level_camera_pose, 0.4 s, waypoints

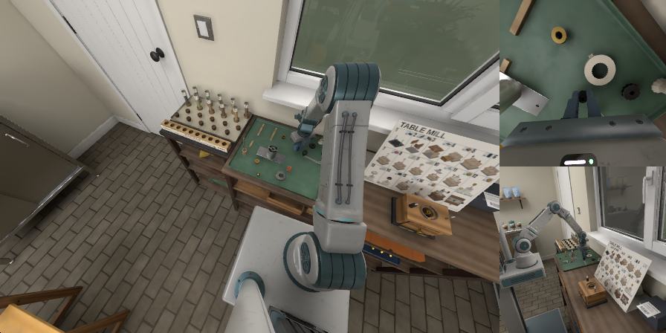R 257 724 535, 0 100 0, 93 1 36, 14. Base. Camera 754, 0 87 50, 100 0 0
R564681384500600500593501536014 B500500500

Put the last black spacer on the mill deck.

R566660382500600500593501536000
